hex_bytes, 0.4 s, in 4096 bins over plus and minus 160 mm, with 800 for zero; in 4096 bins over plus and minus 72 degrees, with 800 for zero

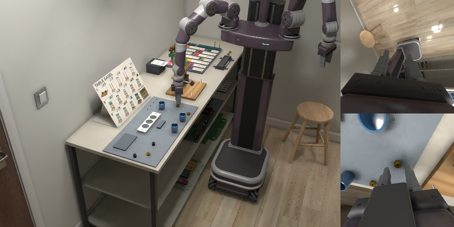R 54 1255 2023, 0 100 0, -9 0 100, 38. L 856 888 1830, 18 96 20, -77 27 -58, 40. Base. Camera 2112, 0 56 83, 100 0 0

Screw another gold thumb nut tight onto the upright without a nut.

80D80C911800800800999800800800800800800930800800800
